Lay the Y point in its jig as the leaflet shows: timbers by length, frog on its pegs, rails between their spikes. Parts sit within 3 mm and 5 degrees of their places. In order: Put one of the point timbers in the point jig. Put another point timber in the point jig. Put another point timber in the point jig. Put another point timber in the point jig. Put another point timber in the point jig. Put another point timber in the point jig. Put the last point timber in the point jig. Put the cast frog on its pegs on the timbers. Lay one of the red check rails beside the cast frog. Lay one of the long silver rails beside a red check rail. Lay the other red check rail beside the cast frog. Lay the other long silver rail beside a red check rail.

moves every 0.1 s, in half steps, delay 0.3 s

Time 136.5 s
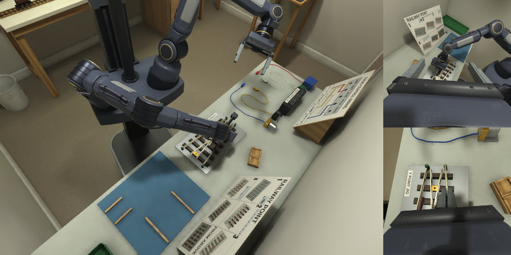C557 R564744403537579549581499441002e472662370 L568656424464552423407479530110e518595484

R498516500
R498514500
R496508501
R496504501
hold
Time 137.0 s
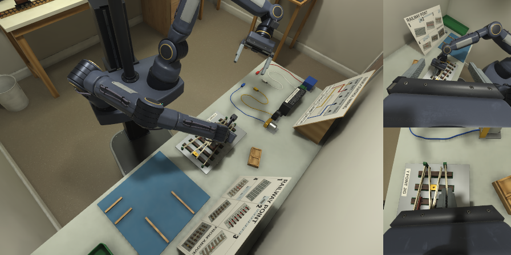C557 R564747403537579549581499441002e473665370 L568656424464552423407479530110e518595484

R498500500
hold
hold
R498502502500500500513
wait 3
R496492499
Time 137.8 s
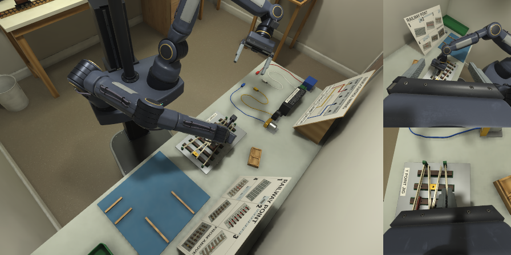C557 R564748403537579549581499441002e473666370 L568656424464552423407479530110e518595484

R494484499
R483466490498500502500
R467444478496502503500
R450432465493502505540
R439430458493502505540e451422472
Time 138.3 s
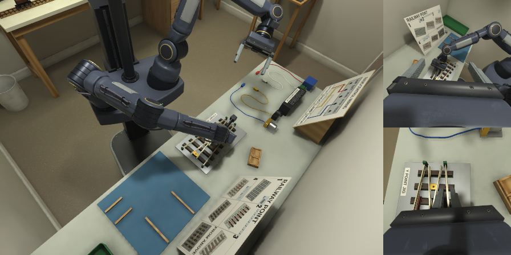C557 R564747403537579549581500441015e472665370 L568656424464552423407479530110e518595484

R435432455491504507540e447426473
R433432453491504507540e444426481
R433432455491502509540e445428489
R433436455491502509540
R443446460491502507540
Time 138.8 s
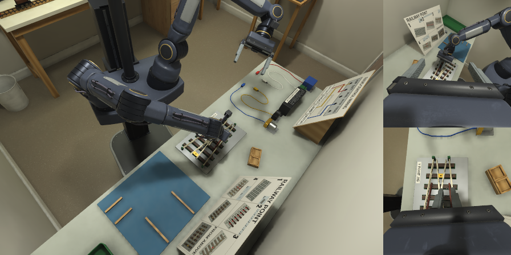C557 R551731394534583544579499439025e462646363 L568656424463552423407479530110e518595484

R461466475495502505540
R479482487498500502527
hold
R496498499
hold
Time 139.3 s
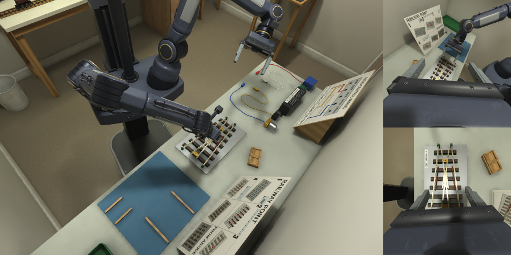C557 R536717384530588536578500437097e449630362 L568656424464552423407480530110e518595484

hold
hold
hold
hold
hold
